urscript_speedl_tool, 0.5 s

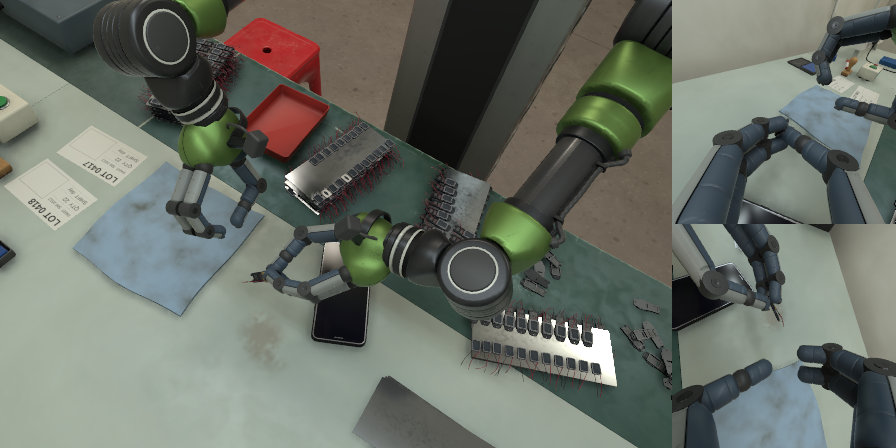R -94 503 306, 12 76 -64, -60 -46 -66, 23, tips 0 -20 128, 12 21 130, -12 20 130. L -26 520 262, -90 42 -11, -14 -5 99, 0, tips 0 6 144, 12 -6 146, -12 -2 145. Camera 621, 7 84 54, 100 -9 0

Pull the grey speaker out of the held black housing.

speedl(in_tool([0.007, 0.001, 0.004, 0.00, 0.11, -0.06]), a=5) # right
rq_move(200) # right
set_thumb([0.000, -0.006, 0.001]) # right
set_index([0.000, 0.003, 0.001]) # right
set_middle([0.000, 0.005, 0.001]) # right
speedl(in_tool([-0.001, -0.006, -0.004, 0.16, -0.13, -0.41]), a=5) # left
rq_move(255) # left
set_thumb([0.000, 0.002, 0.002]) # left
set_index([0.000, 0.000, 0.000]) # left
set_middle([0.000, 0.000, 0.000]) # left
